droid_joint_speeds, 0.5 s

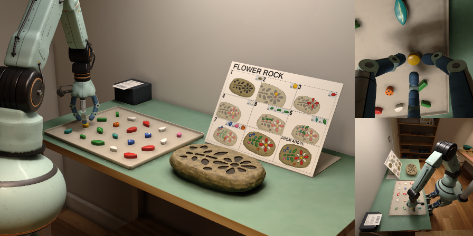R joints -30 33 107 -8 33 -10, 393 247 40, 0 0 -100, 69 73 0, 32, tips 0 -24 147, 20 12 147, -20 12 147. Torso joints 260. Base. Camera -817 -1281 753, 70 62 -35, 66 -75 0

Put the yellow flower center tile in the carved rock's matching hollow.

[0.01, 0.07, 0.00, -0.01, -0.06, 0.01, 0.77, 0.000, 0.000, 0.000, 0.000, 0.000, 0.000, 0.000, 0.000, 0.000, 0.000, 0.000, 0.000, 0.000]
